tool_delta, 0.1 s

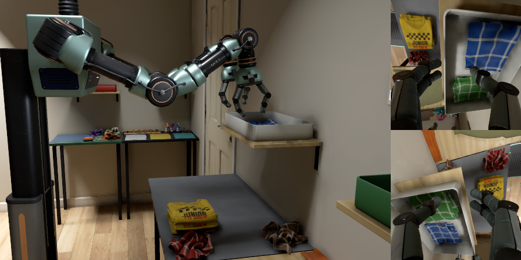R 194 143 1162, 16 98 9, -99 16 0, 50, tips 0 -34 146, 12 33 147, -12 33 147. L 167 141 1411, 17 98 -5, 96 -16 22, 50, tips 0 34 145, 12 -33 147, -12 -33 146. Base. Camera 1413, 0 18 98, 100 -1 0

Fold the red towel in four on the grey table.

R501500500t500500500i500500500m500500500 L500499500t500500500i500500500m500500500 B443490500
